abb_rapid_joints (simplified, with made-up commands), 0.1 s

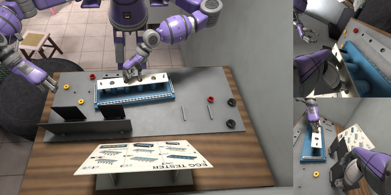R joints 127 56 -90 66 119 -74 -50, 594 -318 233, 0 0 -100, 53 85 0, 44, tips 15 17 125, 24 76 125, 6 76 125, -10 40 66. L joints 119 44 -101 119 59 -42 -3, 505 24 128, 48 6 -88, -11 99 0, 26, tips 15 -18 124, 15 -73 125, 6 -45 63, -10 -43 56. Torso joints 410. Base. Camera 989 58 797, -49 4 -87, 6 100 1
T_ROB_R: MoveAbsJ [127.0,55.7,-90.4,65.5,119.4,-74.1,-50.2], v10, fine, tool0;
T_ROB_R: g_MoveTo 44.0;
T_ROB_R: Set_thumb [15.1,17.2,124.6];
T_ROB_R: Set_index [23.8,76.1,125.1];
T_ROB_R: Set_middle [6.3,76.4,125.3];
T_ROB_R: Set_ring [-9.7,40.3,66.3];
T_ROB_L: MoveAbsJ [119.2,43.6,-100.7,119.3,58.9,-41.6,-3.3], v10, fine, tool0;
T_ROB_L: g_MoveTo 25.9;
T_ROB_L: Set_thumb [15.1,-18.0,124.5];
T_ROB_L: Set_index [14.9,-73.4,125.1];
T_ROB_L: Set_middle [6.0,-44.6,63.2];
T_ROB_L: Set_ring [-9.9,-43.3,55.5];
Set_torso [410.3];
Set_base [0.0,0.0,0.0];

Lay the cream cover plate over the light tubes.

T_ROB_R: MoveAbsJ [127.0,55.7,-90.4,65.4,119.4,-74.1,-50.2], v10, fine, tool0;
T_ROB_R: g_MoveTo 43.8;
T_ROB_R: Set_thumb [15.2,16.6,124.6];
T_ROB_R: Set_index [23.7,75.5,125.0];
T_ROB_R: Set_middle [6.2,76.4,125.3];
T_ROB_R: Set_ring [-9.7,40.3,66.0];
T_ROB_L: MoveAbsJ [119.0,43.6,-100.8,119.2,58.6,-41.5,-3.3], v20, fine, tool0;
T_ROB_L: g_MoveTo 10.9;
T_ROB_L: Set_thumb [15.7,-23.0,124.5];
T_ROB_L: Set_index [15.7,-69.4,125.1];
T_ROB_L: Set_middle [6.0,-44.6,63.1];
T_ROB_L: Set_ring [-9.9,-43.3,55.4];
